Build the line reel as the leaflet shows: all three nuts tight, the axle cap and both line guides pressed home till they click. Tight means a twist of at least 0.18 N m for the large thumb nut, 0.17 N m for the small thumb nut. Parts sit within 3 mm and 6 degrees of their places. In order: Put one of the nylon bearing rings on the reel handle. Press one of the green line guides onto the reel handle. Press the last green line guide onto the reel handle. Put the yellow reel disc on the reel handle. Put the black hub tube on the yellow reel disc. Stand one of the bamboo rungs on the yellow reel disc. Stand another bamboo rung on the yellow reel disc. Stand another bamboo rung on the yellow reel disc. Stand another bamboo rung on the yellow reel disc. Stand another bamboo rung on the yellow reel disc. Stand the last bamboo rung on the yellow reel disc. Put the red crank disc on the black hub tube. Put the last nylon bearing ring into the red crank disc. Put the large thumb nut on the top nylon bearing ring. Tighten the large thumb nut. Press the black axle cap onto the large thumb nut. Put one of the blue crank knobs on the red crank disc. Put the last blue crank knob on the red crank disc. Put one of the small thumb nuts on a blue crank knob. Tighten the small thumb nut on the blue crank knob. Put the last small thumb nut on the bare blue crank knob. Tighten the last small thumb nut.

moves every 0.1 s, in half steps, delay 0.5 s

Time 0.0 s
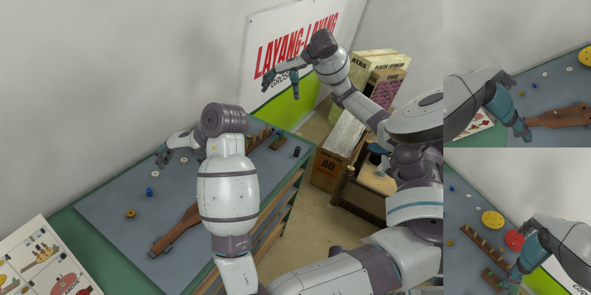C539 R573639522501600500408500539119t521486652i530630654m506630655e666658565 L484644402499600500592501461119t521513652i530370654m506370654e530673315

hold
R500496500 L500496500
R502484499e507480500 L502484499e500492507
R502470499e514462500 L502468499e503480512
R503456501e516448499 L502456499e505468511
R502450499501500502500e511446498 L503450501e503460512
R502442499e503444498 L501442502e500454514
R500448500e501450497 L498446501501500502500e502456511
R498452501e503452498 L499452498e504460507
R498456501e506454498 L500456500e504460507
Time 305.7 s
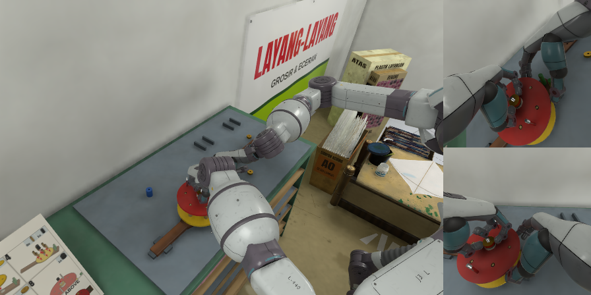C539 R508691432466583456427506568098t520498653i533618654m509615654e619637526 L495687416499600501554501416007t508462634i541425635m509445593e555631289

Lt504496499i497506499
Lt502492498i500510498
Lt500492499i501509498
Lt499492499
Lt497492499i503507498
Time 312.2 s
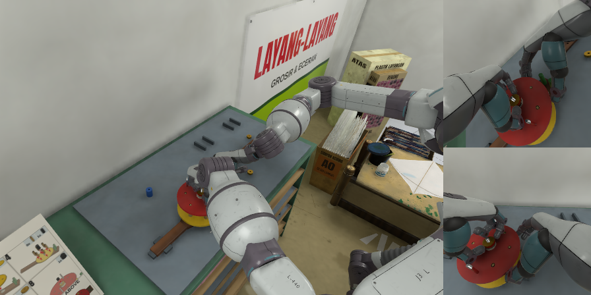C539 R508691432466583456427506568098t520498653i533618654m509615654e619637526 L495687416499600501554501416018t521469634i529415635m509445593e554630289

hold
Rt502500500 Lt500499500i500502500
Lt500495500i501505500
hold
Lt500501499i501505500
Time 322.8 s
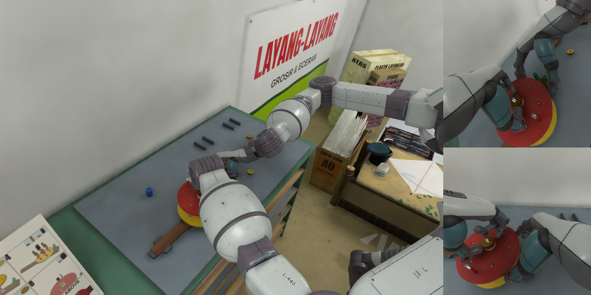C539 R509691432466583455426506567100t521498653i534618655m510619654e620638527 L494687416500600501538501408022t524472633i525413636m508445593e553630290

hold
hold
hold
L500502500
R498500498
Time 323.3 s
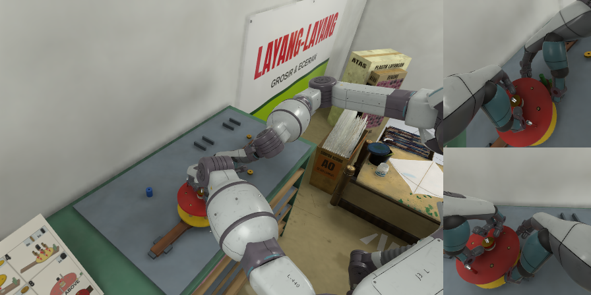C539 R509691432466583456426506567101t521497653i534618655m510619654e620638527 L495687416499600501554501416022t524472633i525413636m508445593e554630289

Rt504502501 L500502500
Li500502499
Lt501496501i501505500
Li501505500
Lt500496500i500505500
Lt500502500i500505500
Li501505500
Li501505500
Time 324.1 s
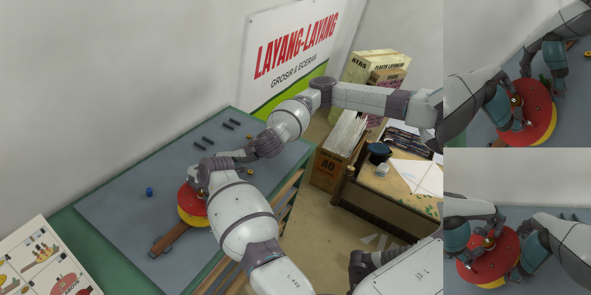C539 R509691432466583456426506567101t521497653i534618655m510619654e620638527 L495687416499600501554501416022t524472633i525413635m508445593e554630289

Rt504502501 Lt500496499i500503499m500500499
Ri500500499 Lt501489496i501509495m500500496
Lt502482493i503515491
Lt502485495i503513493m500500496
Li503514493m500500496
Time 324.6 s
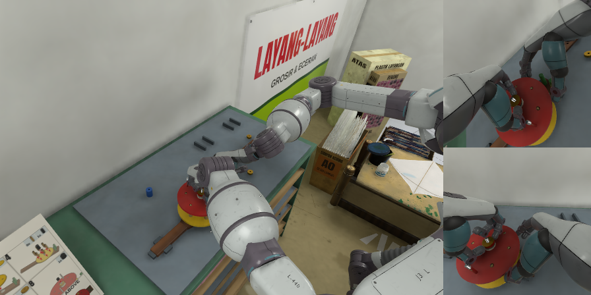C539 R509691432466583456426506567101t521498653i534618655m510619654e620638527 L495687416499600501554501416017t524470634i526420636m508446593e554630289

Ri500499501 Lt502485494i503515492m500500496
Lt502483492i503517491m500500496
Li502517491m500500496
L500500500500502500500t502484493m500500496
Rt504503500 L500500502500510500500m500500496
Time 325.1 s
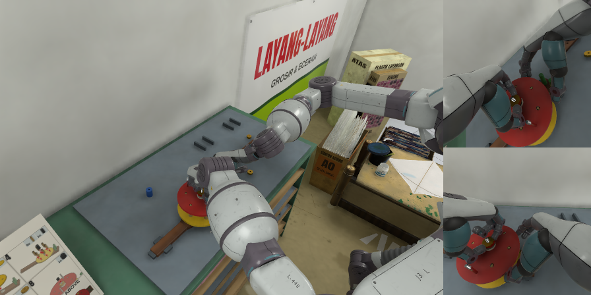C539 R509691432466583456426506567101t521497654i534619654m510619654e620638527 L495687416499600501553501415012t524466633i527422634m508445589e554630289

L500500500500518500500e496492502
L500500502500522500500m500499497
R500500500 L500500502500522500500t501486494i503516492
L500498502500524500500t500489495i503513494
R498500498 L500500502500522498500t500487494i503515493
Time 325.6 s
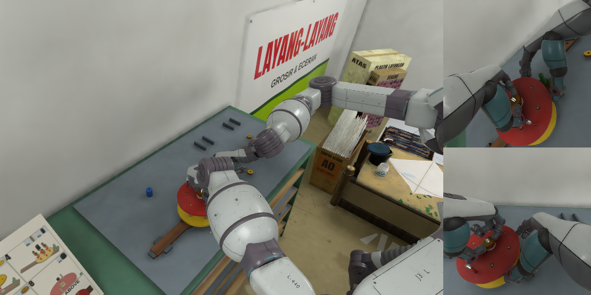C539 R509691432466583456426506567101t521497654i534619655m510619654e620638527 L495687416499600501553501415011t524465633i526422634m508445583e554630289

L500500500500514498500t499485493i503517492
R498500500 L500500500500506500500t499484493i503517491
hold
hold
Rt503503501 L500500500500510500500
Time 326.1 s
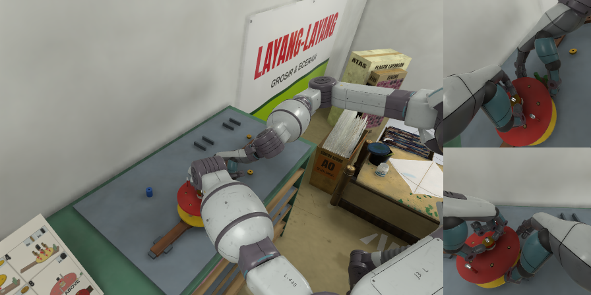C539 R509691432466583456426506567101t522498653i534619655m510619654e620638527 L495687416499600501536501407012t526465633i526422634m508444579e554630290

L500500500500518500500
L500500502500522500500
L500500502500520500500
L500500500500514498500
Rt502503501i501498500
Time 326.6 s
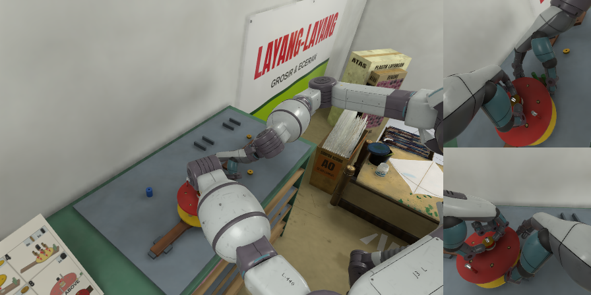C539 R509691432466583456426506567101t522498653i533619655m510619654e620638527 L495687416499600501530501405012t527465633i527422634m508444579e553630290

Lt496484493i503518491
hold
R500500500 Lt497488496i503514494
R502500502 Lt499496498i501505498
R503500506i500499501 Lt501500500i501500500
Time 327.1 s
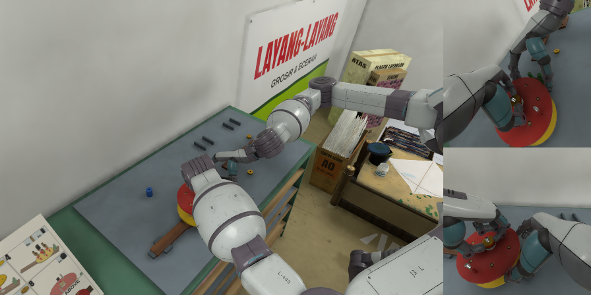C539 R509691432466583456426506567101t522497653i533618655m510619654e620638527 L495687417499600501516501401012t528465633i527422634m508444579e553631292

R505500509e507492507 Lt500501500i500500499
R507500511t501502500 Li500500499
R505500509t500500499i500501499 Lt499502499i500500499
Rt498498499 Lt499504500i500498500
R500500500 Lt498507500i499492500m500501504
Lt496509500i498488500m500500507
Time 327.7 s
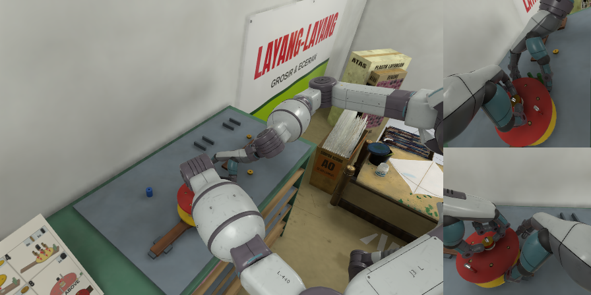C539 R509691432466583456426506567100t522498654i534618655m510619654e620638527 L495687417500600501515501401013t529466633i526421635m508444579e552631292

Lt497505500i499492500m500500507
Lt498501500m500500508
Lm500500506
Lt499499500m500501506
hold
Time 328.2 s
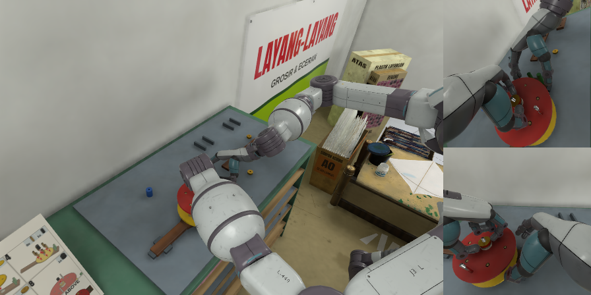C539 R510691434466583456426506567099t522499653i534618654m510619654e622637529 L495687417500600501515501401019t528471633i526417635m508445579e552631293

hold
R500488500
R500474500
R500458500
R500450500e495468505
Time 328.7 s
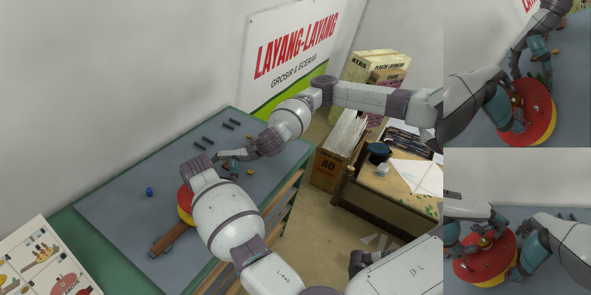C539 R510691434466583456426506567100t522498653i534618654m510619654e622637529 L495687417500600501515501401027t525475633i525409635m508445591e552631293

R500454500
R500466500
R502484500
R500494500
hold
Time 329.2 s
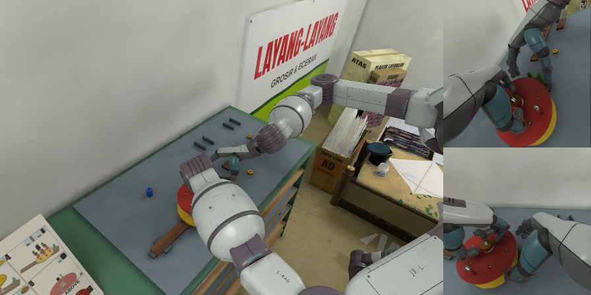C539 R510686434466583456427506568100t522498653i534618654m510619654e621635529 L495687417500600501515501401027t524475633i525409635m508446593e552631293

hold
hold
Rt500498500i498502501m499493499
Rt500495500i494505500m498467490
Rt500493500i492505500m498443464
Rt500494499i490508498m500447446
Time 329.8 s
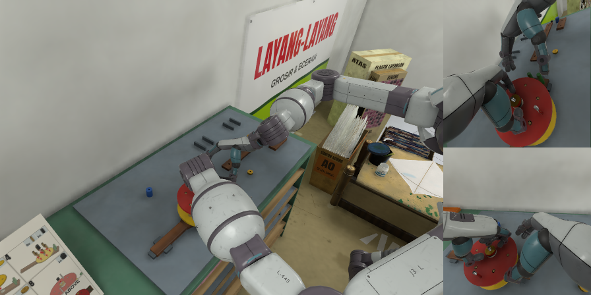C539 R510679434466583456426506567100t522498653i534618654m510619654e621631530 L495687417500600501515501401027t524475633i525409635m508446593e552631293

Rt500493499m501471452
Ri496504499
Rm500498490
hold
R500500502t500506501i500498500 L500496500
R508498515502500498500t500510501i500495501 L500482500
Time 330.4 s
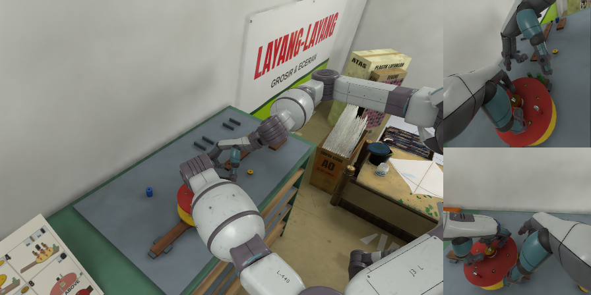C539 R510679434466583456426506568081t521491653i524627654m508558610e621631530 L495687417500600501515501401027t524475633i525409635m508446593e552631293

R520498532504498498500t500512501i500493501 L500462500
R535496556506496497500t500511500i500491501e543480541 L496436497e496470497
R548498577507494495500t500511500i500490501e559472551 L491418491
R556496590509494493500t499511500i499490500e572470555 L484428482
R558496593511494493500t500510499i500490500e577472555 L479450474500496500500
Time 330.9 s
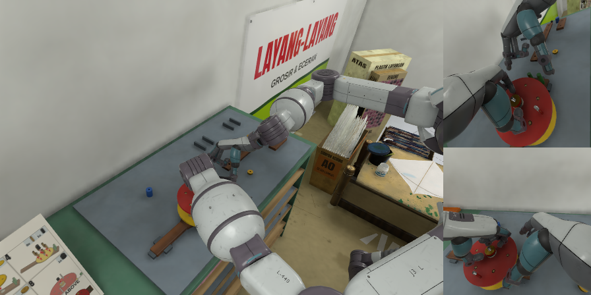C539 R510679434466583456426506567081t522490653i522628653m508554593e621631530 L495687417500600501515501401027t524475633i525409635m508446593e552631293

R556496594511494493500t500510494i499489500e579470552 L474470467498486500500
R556498592511494493500t502511485i500489494e580476546 L469480462498476500500
R558496591511494491500t502511482i501489489e584476544 L460486451500470500500
R558494593511494493500t502506487i503490484e586474540 L448486438500464500500
R558496593513494492500t501506493i503491486e585476536 L443492429498462500500
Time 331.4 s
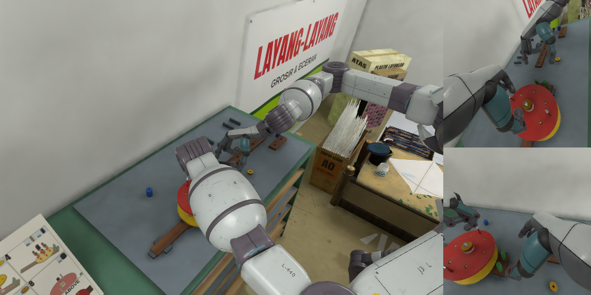C539 R522678453471587461424504565055t521508653i522613654m508554593e633626540 L492670414499600501515501401027t524475633i525409635m508446593e552624292

R558498593513492492500t500506498i502491492e587476531 L443498429498462500500
R556498594511492493500t500506499i501491497e586478525 L448502438500464500500
R556498594511494491500t500507500i501494500e588482523 L457504447500468500500
R558496593511494491500t500502501i500499500e585484518 L467504462498476500500
R558496593511494493500t501499499i501496499m500500499e584484514 L476506471498486500500
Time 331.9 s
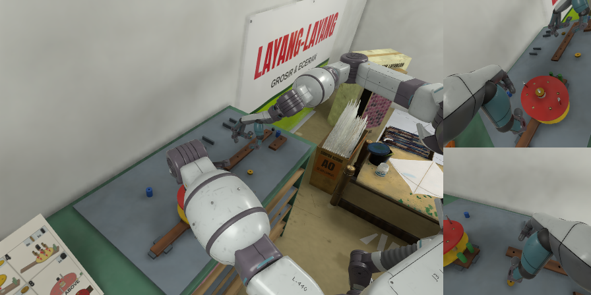C539 R537677478478593469421502561030t524523635i524594641m508554593e656619553 L481665401500600500540500408027t524475633i525409635m508446593e555620285

R558498593511494493500t500497500i500498500m500501500e586486511 L481510474
R558498593511494493500t500502499e584488508 L481516476498498502500
R556498592511494493500t500504500m500500501e579490504 L488512485
R556496592511494493500t500501499i500499499e581492502 L495504495500500500500
R558500593511494493500t500502499i500496498m500500498e576494498
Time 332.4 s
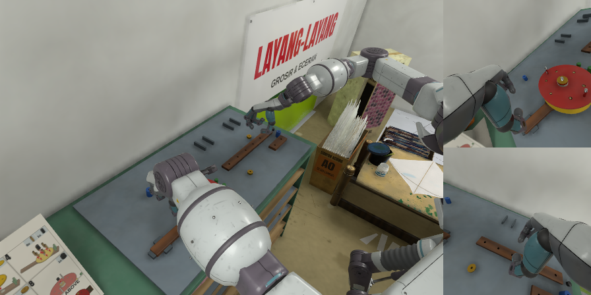C539 R553677504487597478417501556018t524531634i525585635m508554593e679614560 L470666386501600500563499423027t524475633i525409635m508446593e558619279

R558506593513494492500t500501500i500500499m501500500e574496497
R556518590515494492500i500499500e562502494
R553532586513494492500i500502501m500500501e554502493
R548558575509494493500
R538576562507496495500
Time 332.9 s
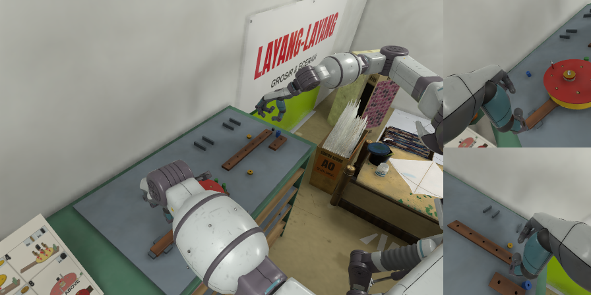C539 R569676529494599488414501551016t524532633i526582635m508554593e702611562 L467668382500600500565500424027t524475633i525409635m508446593e559619278

R525590541
R515592526
R507576511
R502552504
R500524498
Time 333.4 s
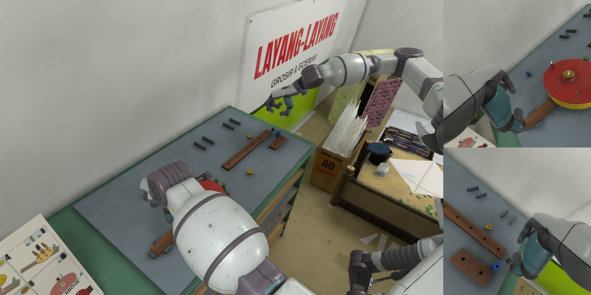C539 R583686552500600498411501546015t524533633i526582635m508554593e718611561 L467668382500600500565499424027t524475633i525409635m508446593e559619278

R500508500
hold
hold
hold
R492512497
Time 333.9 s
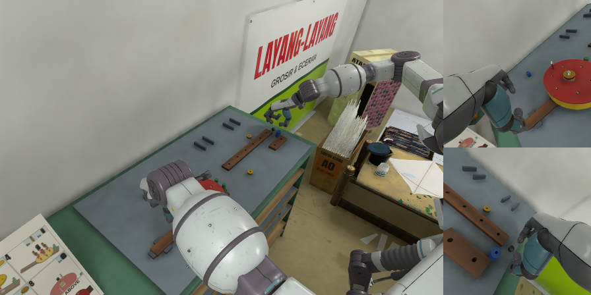C539 R586705557501600500411501546015t524533633i526583635m508554593e719615560 L467668382500600500565499424027t524475633i525409635m508446593e559619278

R483526496
R486536498e474504503
R492534499
R498520500
R502508500
hold
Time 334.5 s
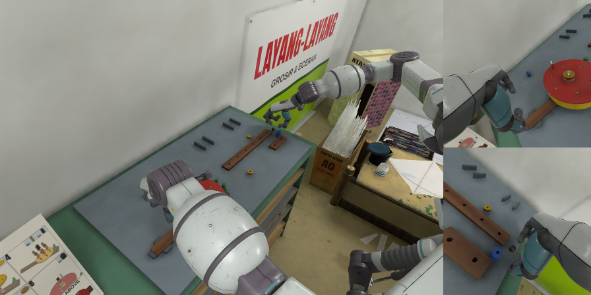C539 R585707556501600500411501546015t524533633i526583635m508554593e718616560 L467668382500600500565499424027t524475633i525409635m508446593e559619278

Rt500502500i500499500
Rt500505500i500495500
hold
Ri501496500
Ri501496500
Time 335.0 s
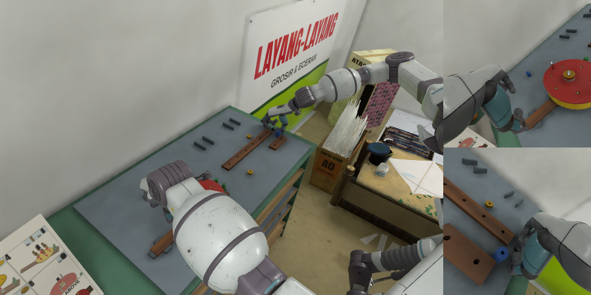C539 R584712556501600500411501546015t524533633i526582635m508554593e714617561 L467668382500600500565499424027t524475633i525409635m508446593e559619278

Rt500501500i501496500
Rt500502500i500496500
Rt500503500i500496500
Rt500504500i500496500
Rt500500499i499500500
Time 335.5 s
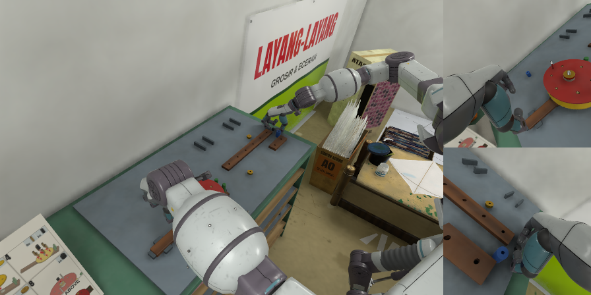C539 R584712556501600500411501546008t524538633i527578635m508554593e714617561 L467668382500600500565499424027t524475633i525409635m508446593e559619278

Rt500502499i500499499m500500499
Rt501504498i501497498m500499496
Ri501495498
Rt500505498i501494498m500500496
Rt500505498m500500496
Rm500500496
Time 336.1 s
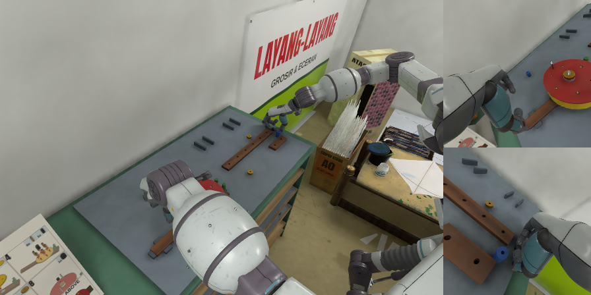C539 R584712556501600500411501546003t524540634i527573635m508554593e714617561 L467668382500600500565499424027t524475633i525409635m508446593e559619278

Rm500500496
R500498500m500500496
R500484500
R500462500m500500496
R498434496
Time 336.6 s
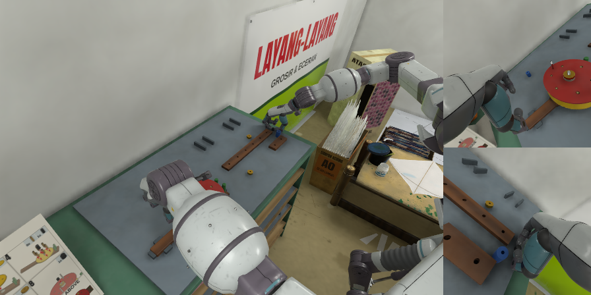C539 R584712556501600500411501546002t524541633i527572635m508554587e714617561 L467668382500600500565499424027t524475633i525409635m508446593e559619278

R493412491
R487400479m500502499
R478400467
R467410450e474478505
R458424435500498500500
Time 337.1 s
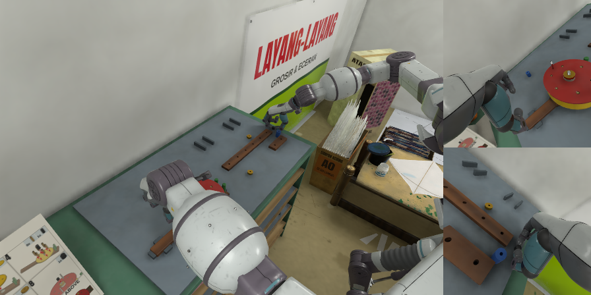C539 R584709556501600500411501546001t524541633i527572635m508554582e715616561 L467668382500600500565499424027t524475633i525409635m508446593e559619278

R450444424500496498500
R445466412500496498500
R440482409500496500500e414494503
R440494407500496500500e409496499
R440498407500496500500e403496494
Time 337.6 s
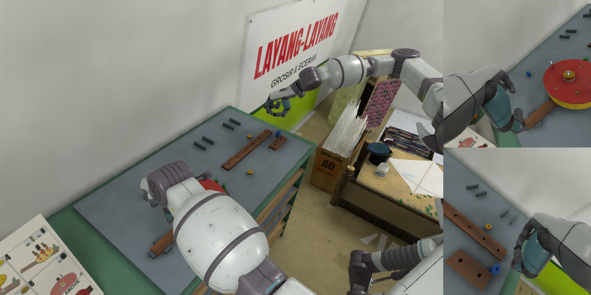C539 R579684549500600500411500546002t524541633i527572635m508556579e715612561 L467668382500600500565499424027t524475633i525409635m508446593e559619278

R442502407500496500500e402498490
R440500407500496500500e404500488
R440500405500496500500e397502481
R440500407500496500500e396502475
R442500407500496500500e402500472
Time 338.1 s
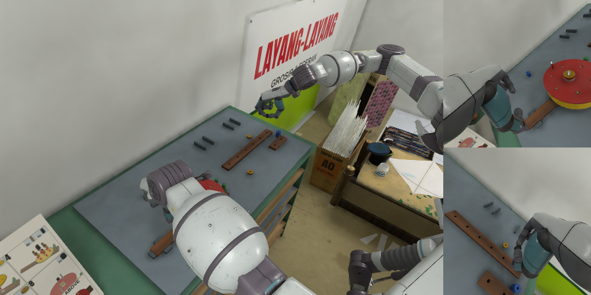C539 R565675526500600500410500543002t524541633i527572635m508556579e694610562 L467668382500600499565499424027t524475633i525409635m508446593e559619278

R442500407e401500466
R442500407500496502500e402502462
R440500407e404504458
R440500407500496500500e405504451
R440500407500496500500e407502447
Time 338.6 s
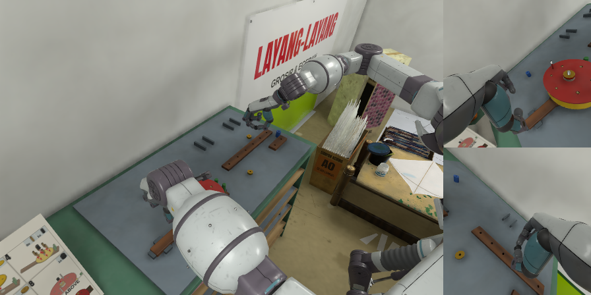C539 R549675501501600500408501540002t524541633i527572635m508556579e667610558 L467668382500600499565499424027t524475633i525409635m508446593e559619278

R442500407e408502441
R442502407500496502500e416504442
R440496405e417500436
R442500407500496500500e419502430
R442498407500496500500e424502429
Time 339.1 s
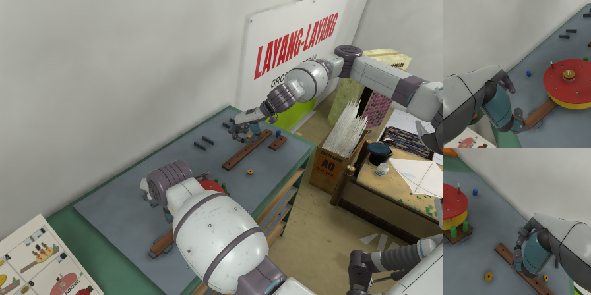C539 R533675476501600500407501537002t524541633i527572635m508556579e641610547 L467668382500600499565499424027t524475633i525409635m508446593e559619278

R440500407500496502500e428504424
R440502407500496502500e432506422
R440502407498496502500e438504421
R444506410498496502500e444506422
R452508423500496502500e453508427
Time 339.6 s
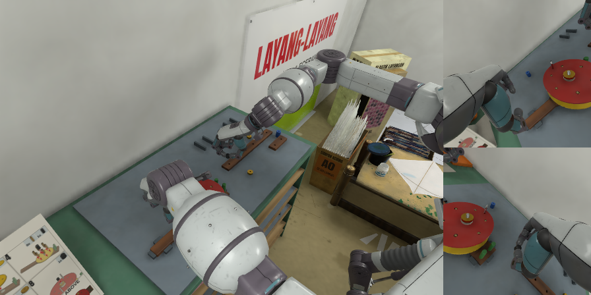C539 R517676451501600500406501534002t524541633i527572635m508556579e618610529 L467668382500600499565499424027t524475633i525409635m508446593e559619278

R462514440e462512438
R477518465e479512464
R492524487
R498514500t502505499m500500499
hold
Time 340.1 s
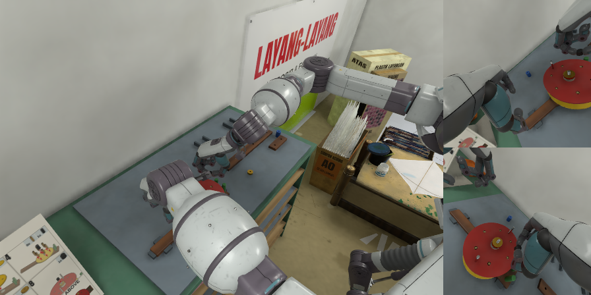C539 R501676426502600499405502531002t524541633i527572635m508556579e600611508 L467668382500600499565499424027t524475633i525409635m508446593e559619278

R500500502
hold
hold
R500502500
R500506502
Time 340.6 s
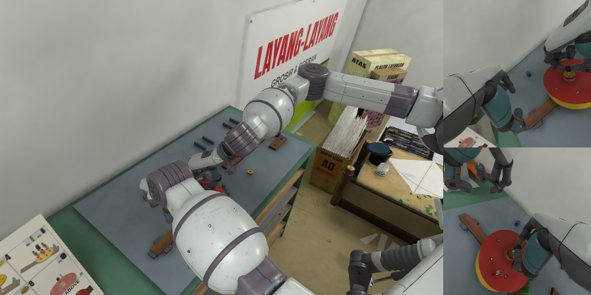C539 R496680417501600500405501530002t524541633i527572635m508556579e594614499 L467668382500600500565499424027t524475633i525409635m508446593e559619278

R500508502
R498506502
R498504500
R500504500
R500506500
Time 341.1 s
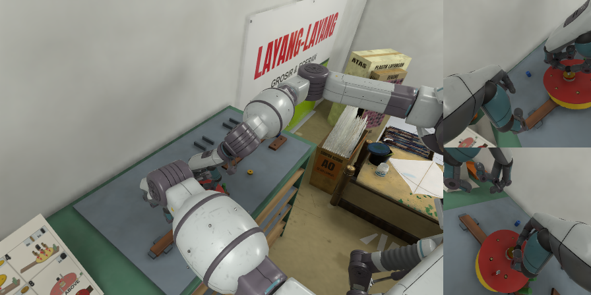C539 R496681417501600500405501530002t525541633i527572635m508556578e594614499 L467668382500600500565499424027t524475633i525409635m508446593e559619278

R500510500
R500514500
R500500500
hold
hold
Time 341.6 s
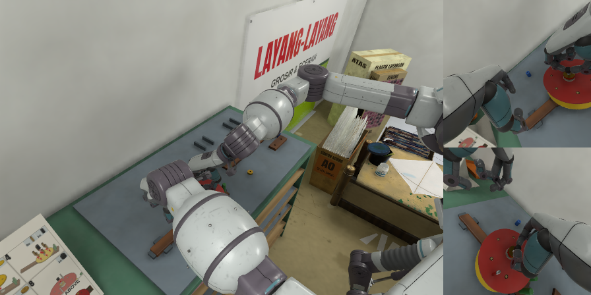C539 R496682417501600499405501530002t525541633i527572635m508556578e594615499 L467668382500600500565499424027t524475633i525409635m508446593e559619278

hold
hold
hold
R500494500
R500488500
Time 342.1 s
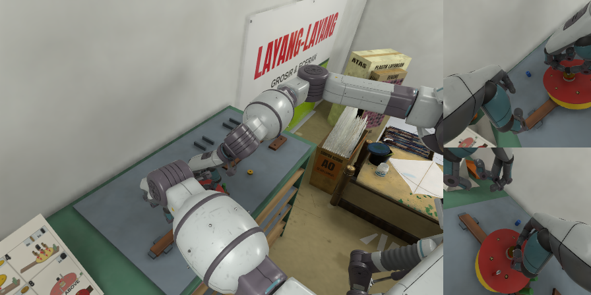C539 R496682417501600499405501530002t525541633i527572635m508556578e594616499 L467668382500600500565499424027t524475633i525409635m508446593e559619278

R500490500
hold
hold
hold
hold
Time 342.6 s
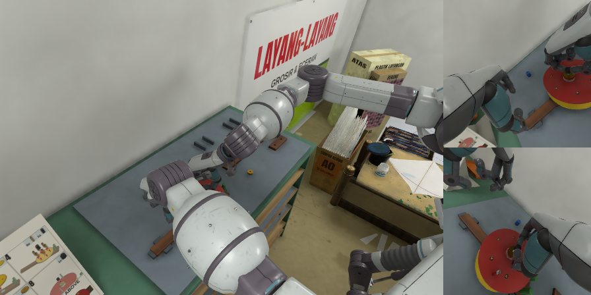C539 R496682417501600500405501530002t525541633i527572635m508556578e595616499 L467668382500600500565499424027t524475633i525409635m508446593e559619278

R500502500
R500506500
R500508500
R500508500
R500506500
R500504500
R500506500
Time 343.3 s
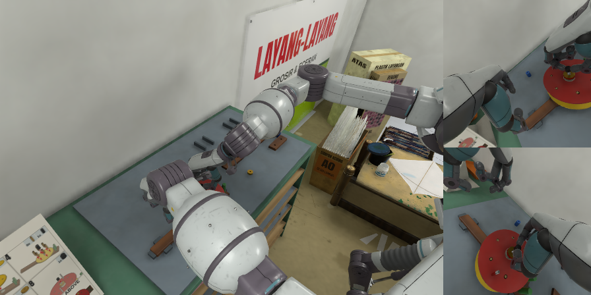C539 R496681417501600500405501530002t525541633i527572635m508556578e595615499 L467668382500600500565499424027t524475633i525409635m508446593e559619278

R500512500
R500500500
hold
hold
hold
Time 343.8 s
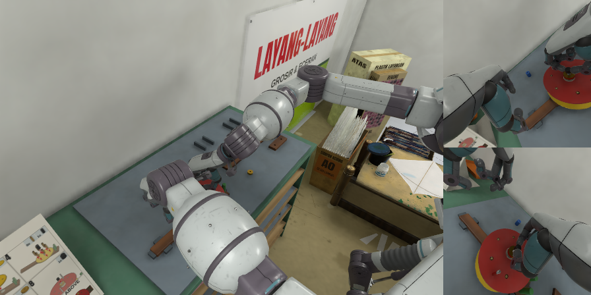C539 R496682417501600500405501530002t525541633i527572635m508556578e595616499 L467668382500600500565499424027t524475633i525409635m508446593e559619278

hold
hold
R500494502
R500488502
R500490500
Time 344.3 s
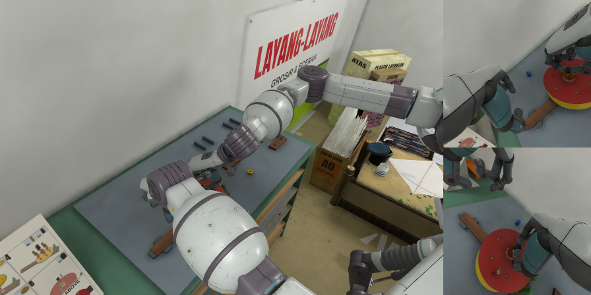C539 R496682417501600500405501530002t525541633i527572635m508556578e595616499 L467668382500600500565499424027t524475633i525409635m508446593e559619278

hold
hold
Rt500505498i501494497
hold
hold
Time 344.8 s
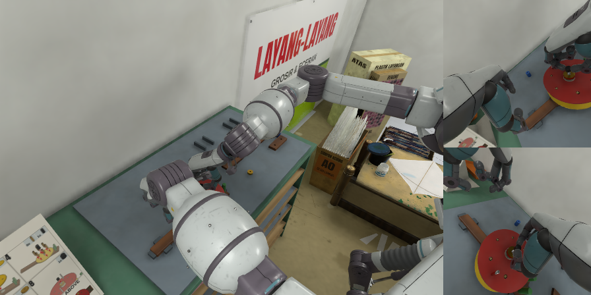C539 R496681418501600499405501530002t525541633i527572635m508556578e595616499 L467668382500600500565499424027t524475633i525409635m508446593e559619278

R500502498
R498506496
R498508496
R500506498
R500504500
R500504500
